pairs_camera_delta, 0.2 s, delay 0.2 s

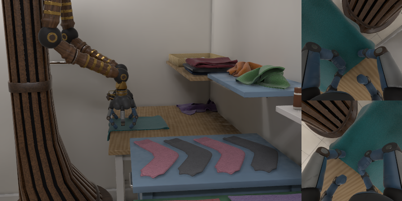R -154 141 1892, 2 96 27, 100 -4 9, 62, tips 0 -39 177, 34 0 132, 0 42 179, -34 0 133. L -171 98 2104, 4 99 13, -100 5 -8, 62, tips 0 39 177, 34 0 132, 0 -42 179, -34 0 132. Camera 1282, -1 -98 -20

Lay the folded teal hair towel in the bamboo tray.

R: position x=+1 y=+8 z=+1 rotation rx=+0.0 ry=+0.0 rz=-0.1 grip=-1 thumb thumb_x=+0 thumb_y=+0 thumb_z=+0 index index_x=+0 index_y=+0 index_z=+0 middle middle_x=+0 middle_y=+0 middle_z=+0 ring ring_x=+0 ring_y=+0 ring_z=+0 | L: position x=+0 y=+7 z=+3 rotation rx=+0.1 ry=+0.0 rz=-0.1 grip=-1 thumb thumb_x=+0 thumb_y=+0 thumb_z=+0 index index_x=+0 index_y=+0 index_z=+0 middle middle_x=+0 middle_y=+0 middle_z=+0 ring ring_x=+0 ring_y=+0 ring_z=+1
